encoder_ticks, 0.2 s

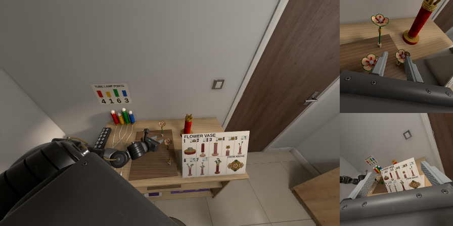R joints -5 71 12 101 -34 44 -100, 500 -426 453, 53 85 -7, 79 -52 -33, 110. L joints 1 58 -53 126 37 -50 -137, 456 351 183, 83 2 -55, 4 -100 3, 40. Torso joints 925. Base. Head 33 41. Camera 121 46 809, 63 41 -66, 54 -84 0
1991,2853,2183,3192,1656,2548,910,110,2056,2705,1442,3480,2465,1482,494,40,925,0,0,2048,2420,2518

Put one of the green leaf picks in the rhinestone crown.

1991,2853,2183,3192,1656,2547,910,110,1950,2648,1431,3506,2603,1530,342,40,925,0,0,2048,2419,2518
